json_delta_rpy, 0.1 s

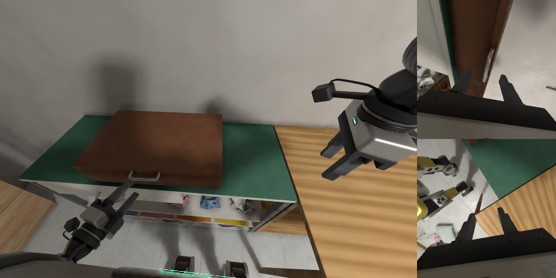R 299 -234 315, 0 0 -100, 93 -36 0, 49. L 274 269 124, 94 -26 -21, 20 -4 98, 60. Base. Head 5 48. Camera 119 7 568, 67 6 -74, 9 -100 0

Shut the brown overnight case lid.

{"left": {"position": {"x": -4.9, "y": 6.8, "z": 6.1}, "rotation": {"roll": 0.3, "pitch": 0.9, "yaw": -1.0}, "grip": 0.57}}
